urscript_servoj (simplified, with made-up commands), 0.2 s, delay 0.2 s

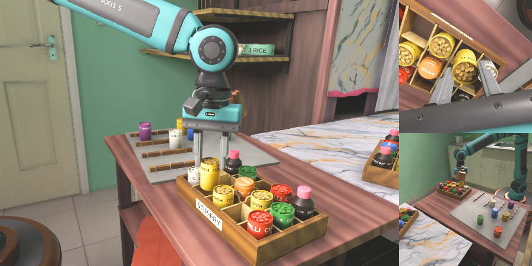R joints 37 11 101 0 68 -86, 611 -413 108, 0 0 -100, -75 66 0, 40. Camera 332 -891 347, 44 84 -31, 89 -46 2
servoj([0.6440, 0.1931, 1.7545, -0.0004, 1.1925, -1.4984])
rq_move(163)

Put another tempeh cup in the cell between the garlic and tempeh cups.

servoj([0.6436, 0.2160, 1.8068, 0.0001, 1.1154, -1.5011])
rq_move(172)
